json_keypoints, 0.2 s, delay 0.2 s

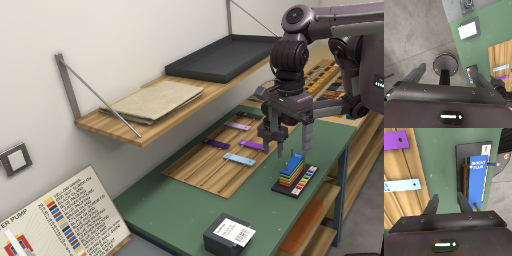R 281 -372 115, 0 0 -100, -42 91 0, 47. L 512 -5 446, 0 0 -100, 0 -100 0, 110. Base. Camera 1031 601 909, -35 -81 -47, -88 45 -13
{"right": {"points": [281.4, -372.0, 234.8, 295.3, -402.3, 114.7, 267.1, -341.7, 114.8]}, "left": {"points": [511.8, -5.2, 565.5, 511.5, -70.0, 445.4, 511.7, 60.0, 445.6]}, "base": [0.0, 0.0, 0.000]}

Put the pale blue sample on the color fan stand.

{"right": {"points": [287.8, -382.4, 234.0, 303.2, -414.5, 114.6, 270.3, -356.4, 113.4]}, "left": {"points": [512.5, -5.7, 565.2, 512.2, -70.4, 445.0, 512.3, 59.6, 445.4]}}
